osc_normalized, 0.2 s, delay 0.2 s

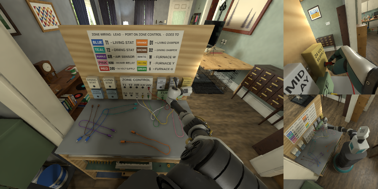R 369 -796 1052, 42 -75 -52, -75 -60 26, 0, tips 13 38 124, 17 59 126, 7 45 63, -10 43 56, -22 42 51. Base. Head -38 39. Camera 55 -56 1554, 62 -47 -63, -61 -79 0

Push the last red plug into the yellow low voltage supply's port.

[0.011, -0.006, 0.001, -0.005, -0.003, -0.008, 1.00, 0.000, 0.000, 0.000, 0.000, 0.000, 0.000, 0.000, 0.000, 0.000, 0.000, 0.000, 0.000, 0.000, 0.000, 0.000, 0.000, 0.000, 0.000, 0.000, 0.000]
